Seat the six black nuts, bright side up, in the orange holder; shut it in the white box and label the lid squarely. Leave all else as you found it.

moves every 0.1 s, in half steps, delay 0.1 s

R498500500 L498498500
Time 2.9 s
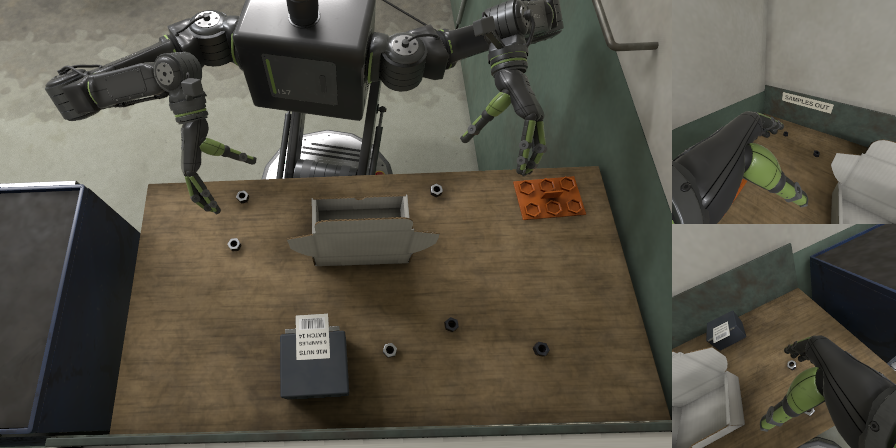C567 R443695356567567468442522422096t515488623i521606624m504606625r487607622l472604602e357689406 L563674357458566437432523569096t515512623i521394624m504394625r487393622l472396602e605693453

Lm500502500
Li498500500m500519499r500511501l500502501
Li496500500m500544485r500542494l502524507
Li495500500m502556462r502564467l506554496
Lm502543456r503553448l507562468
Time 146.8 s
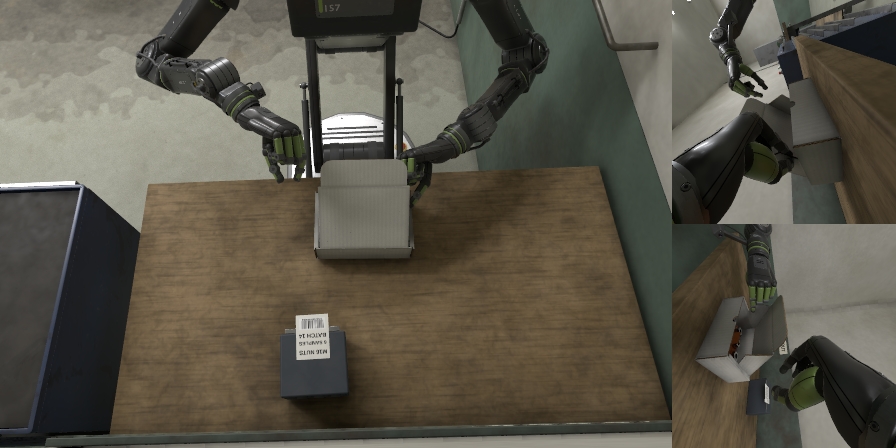C567 R469689357514562423591461485016t515525625i515568626m506544574r490540566l479539559e390704438 L527710351474527407595525481000t513465624i518453624m506455563r490457556l478458551e605717449

R432444485550514491500t500474499i500526498 Li503515493
R456452477552514493500t500485498
R487462468550516493500
R519472458548520495500
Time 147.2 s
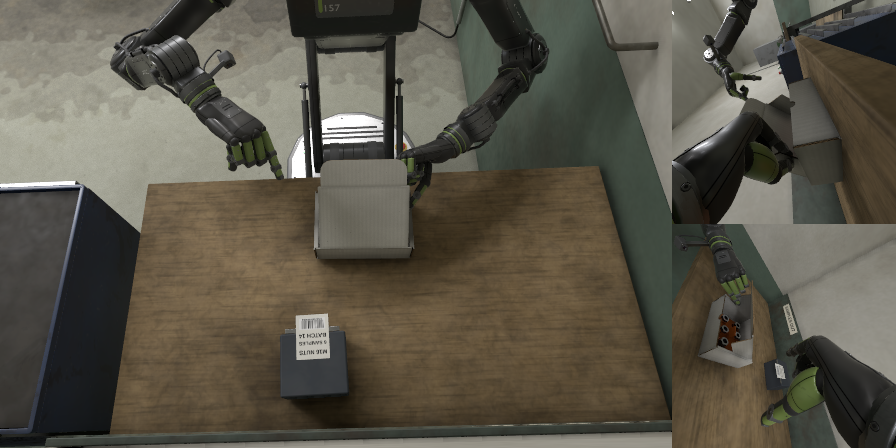C567 R456678355512586451586466461068t515491624i515603624m506544574r490540566l479539559e386690426 L527710351474527407595525481000t513465624i517453624m506455563r490457556l478458551e605717449

R539478451550524497500
R549480449548524497500
R549484453544524497500
R543490461540524497500 Lt509480493
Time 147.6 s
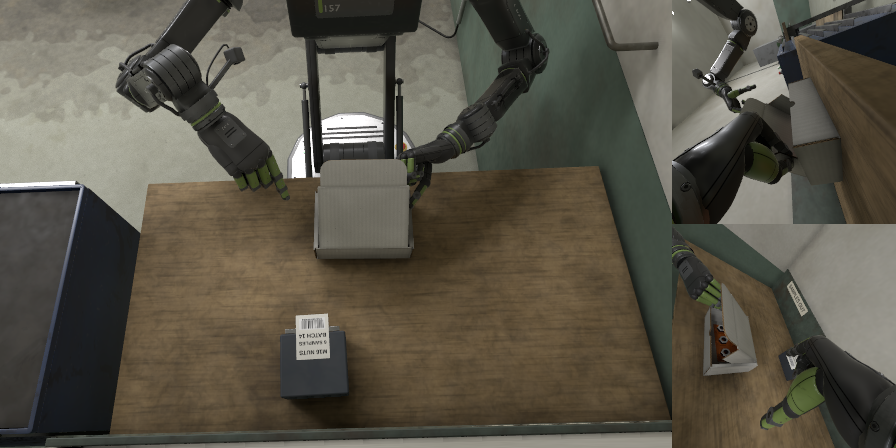C567 R463674345510598485577483438069t515489623i515603625m506544574r490540566l479539559e398681404 L527710351474527407595525481000t513465624i517453624m506455563r490457556l478458551e605717449

R539494467538524497500
R534500471534522497500
R530506476528522496500 L500500500
R526512482524522496500
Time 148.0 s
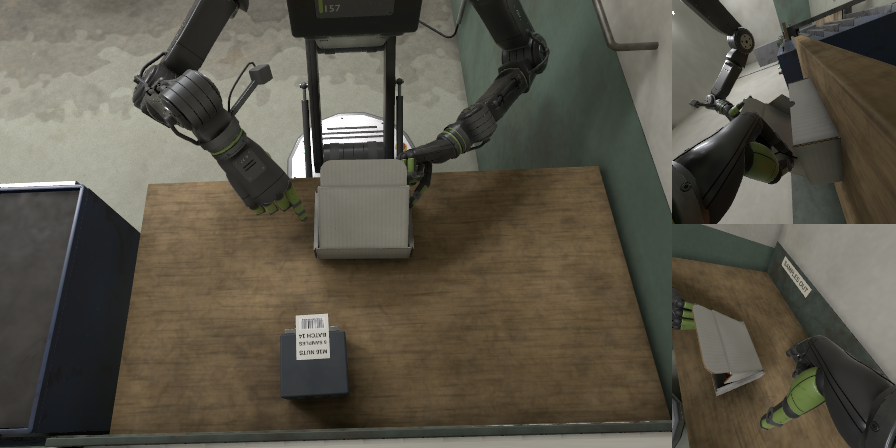C567 R472673338512598513565502424069t515489623i515603625m506544574r490540566l479539559e411674392 L527710351474527407595525481000t513465624i517453624m506455563r490457556l478458551e605717449

R524516488522522496500
R522520492520520496500
R520522496518520496500
R518524498516520498500
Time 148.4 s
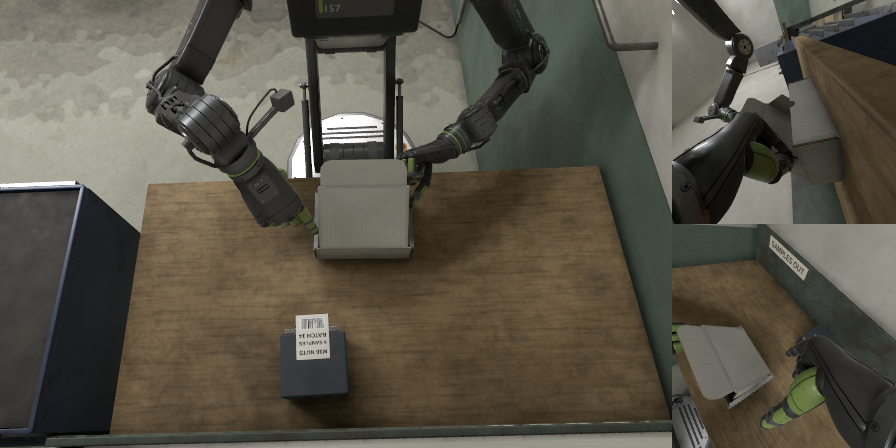C567 R478677336518594529552516416069t515489623i515603625m506544574r490540566l479539559e418673389 L527710351474527407595525481000t513465624i517453624m506455563r490457556l478458551e605717449

R518524498516520498500
R518524496516520496500
R518524496516520496500
R518524498518520496500
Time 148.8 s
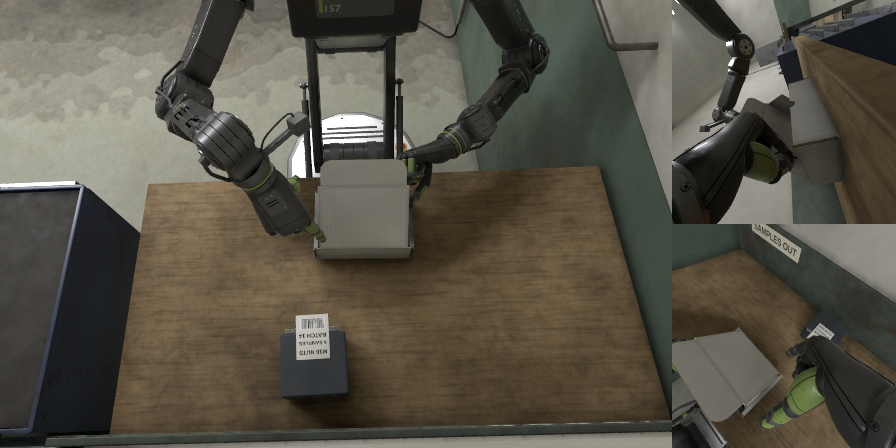C567 R483682335525589538539526412069t515489623i515603625m506544574r490540566l479539559e422675388 L527710351474527407595525481000t513465624i517453624m506455563r490457556l478458551e605717449

R518524498518520498500
R518524498516520498500 Lt510481493i503515494
R518524498516520496500
R518524498518522496500
